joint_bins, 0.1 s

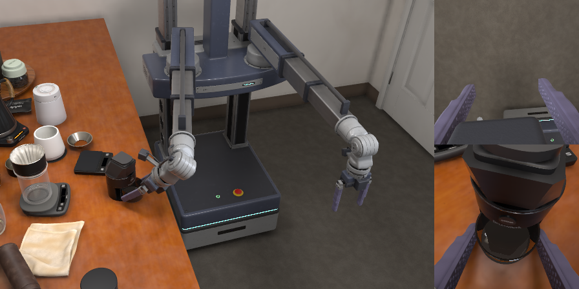R joints 15 148 163 -41 -111 112, 616 -479 790, -50 -50 -70, -71 71 0, 69. L joints 0 162 181 0 -90 0, 793 170 719, 0 0 -100, 0 -100 0, 80. Torso joints 469. Camera 1680 -610 1795, -74 27 -62, 32 95 4

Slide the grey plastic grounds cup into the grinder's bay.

128 128 128 128 128 128 255 128 128 128 128 128 128 255 128
